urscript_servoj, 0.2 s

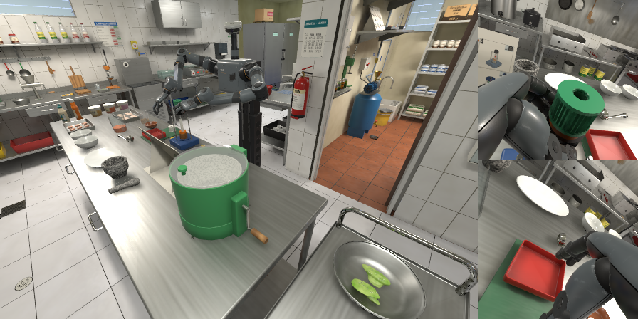R joints 99 87 -124 123 43 -43 91, 571 -287 196, -1 1 -100, 99 -17 -1, 96, tips 17 -11 122, 29 103 125, 6 105 125, -13 40 67. L joints 51 61 -70 120 12 -35 135, 580 -12 263, 15 -80 -58, -98 -18 0, 49, tips 16 -13 123, 26 -79 124, 6 -78 125, -13 -42 57. Torso joints 789. Base. Camera 1233 1224 656, -60 -62 -51, -70 71 -3
servoj([1.7304, 1.5196, -2.1620, 2.1512, 0.7445, -0.7551, 1.5953]) # right
rq_move(0) # right
set_thumb([0.017, -0.011, 0.122]) # right
set_index([0.029, 0.103, 0.125]) # right
set_middle([0.006, 0.105, 0.125]) # right
set_ring([-0.013, 0.040, 0.067]) # right
servoj([0.8927, 1.0683, -1.2268, 2.0949, 0.2035, -0.6127, 2.3503]) # left
rq_move(125) # left
set_thumb([0.016, -0.013, 0.123]) # left
set_index([0.026, -0.079, 0.124]) # left
set_middle([0.006, -0.078, 0.125]) # left
set_ring([-0.013, -0.042, 0.057]) # left
set_torso([0.789])
set_base([0.000, 0.000, 0.0000])

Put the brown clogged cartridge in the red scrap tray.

servoj([1.7307, 1.5184, -2.1627, 2.1499, 0.7488, -0.7566, 1.5932]) # right
set_thumb([0.017, -0.011, 0.123]) # right
set_index([0.029, 0.105, 0.124]) # right
servoj([0.9236, 1.0883, -1.2344, 2.1139, 0.2295, -0.6199, 2.3558]) # left
rq_move(165) # left
set_thumb([0.018, -0.033, 0.120]) # left
set_index([0.026, -0.067, 0.123]) # left
set_middle([0.006, -0.066, 0.122]) # left
set_ring([-0.013, -0.041, 0.058]) # left
set_base([0.000, 0.000, 0.0003])
